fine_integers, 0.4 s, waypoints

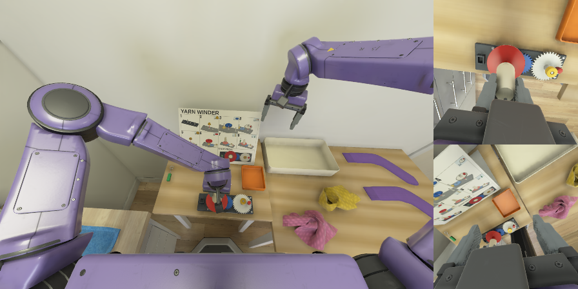R 520 -224 363, 0 0 -100, -42 -91 0, 94. L 332 -1 140, 2 0 -100, -12 -99 0, 33. Base. Head 0 52. Camera 125 0 727, 62 0 -79, 0 -100 0
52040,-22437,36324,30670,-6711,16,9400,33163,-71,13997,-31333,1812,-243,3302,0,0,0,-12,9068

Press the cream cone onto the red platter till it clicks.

52084,-22425,36333,30715,-6602,8,9400,33363,-71,13397,-31317,1950,-376,30,25,0,-8,-6,9069
